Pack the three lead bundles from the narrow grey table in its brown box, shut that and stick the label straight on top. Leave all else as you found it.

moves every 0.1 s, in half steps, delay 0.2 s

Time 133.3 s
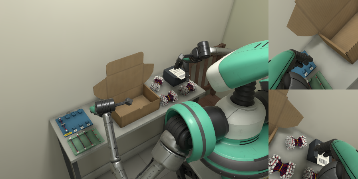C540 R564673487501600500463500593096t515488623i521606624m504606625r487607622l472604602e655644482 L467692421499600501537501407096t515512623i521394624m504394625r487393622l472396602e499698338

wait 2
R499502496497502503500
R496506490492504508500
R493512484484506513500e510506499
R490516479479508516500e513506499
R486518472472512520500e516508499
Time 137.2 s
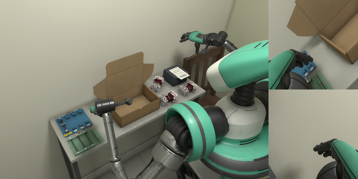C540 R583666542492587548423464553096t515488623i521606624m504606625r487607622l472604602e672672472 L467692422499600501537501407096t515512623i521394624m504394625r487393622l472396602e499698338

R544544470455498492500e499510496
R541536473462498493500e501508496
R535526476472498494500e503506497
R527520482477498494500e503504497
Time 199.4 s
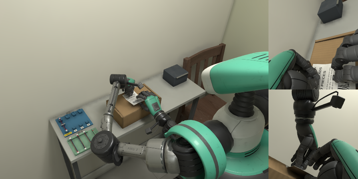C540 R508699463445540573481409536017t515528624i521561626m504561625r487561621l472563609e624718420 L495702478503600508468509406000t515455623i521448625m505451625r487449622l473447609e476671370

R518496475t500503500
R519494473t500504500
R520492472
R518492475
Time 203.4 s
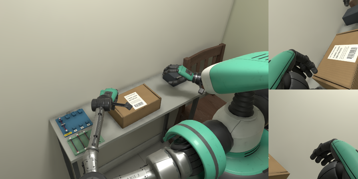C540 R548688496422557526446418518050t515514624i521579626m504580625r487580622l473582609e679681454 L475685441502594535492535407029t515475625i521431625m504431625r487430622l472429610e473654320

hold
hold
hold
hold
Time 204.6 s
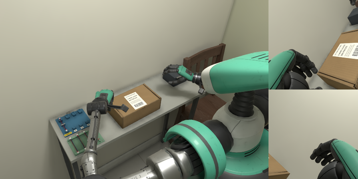C540 R548688496422557526446418518050t515514624i521579626m504580625r487580622l473582609e679681454 L472684439503593537494537407030t515475625i521431625m504431625r487430622l472428610e475651316

done
